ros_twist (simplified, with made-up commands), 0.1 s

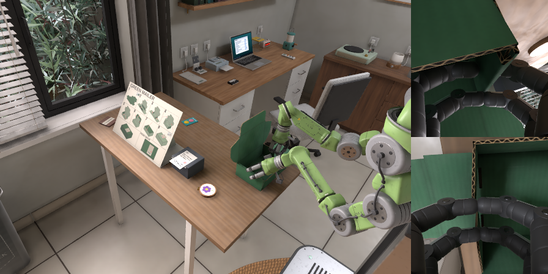R 502 -110 62, -5 0 -100, 6 100 0, 0, tips 18 -8 127, 18 5 128, -18 7 128, -18 -6 128. L 523 109 59, 67 25 -70, -3 95 31, 7, tips 19 14 131, 18 -8 125, -18 0 126, -18 11 126. Base. Camera 107 973 953, 50 -62 -60, -74 -67 7

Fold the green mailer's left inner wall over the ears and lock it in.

right_twist: {linear: {x: 0.000, y: 0.000, z: -0.020}, angular: {x: 0.00, y: 0.00, z: 0.00}}
right_gripper: {position: 0.004}
right_thumb: {thumb_x: 0.000, thumb_y: 0.000, thumb_z: 0.000}
right_index: {index_x: 0.000, index_y: 0.000, index_z: 0.000}
right_middle: {middle_x: 0.000, middle_y: 0.000, middle_z: 0.000}
right_ring: {ring_x: 0.000, ring_y: 0.000, ring_z: 0.000}
left_twist: {linear: {x: -0.002, y: 0.009, z: -0.012}, angular: {x: -0.05, y: 0.25, z: 0.02}}
left_gripper: {position: 0.000}
left_thumb: {thumb_x: 0.000, thumb_y: 0.000, thumb_z: 0.000}
left_index: {index_x: 0.000, index_y: -0.010, index_z: 0.001}
left_middle: {middle_x: 0.000, middle_y: -0.010, middle_z: -0.001}
left_ring: {ring_x: 0.000, ring_y: 0.011, ring_z: -0.001}
cmd_vel: {linear: {x: 0.000, y: 0.000}, angular: {z: 0.00}}
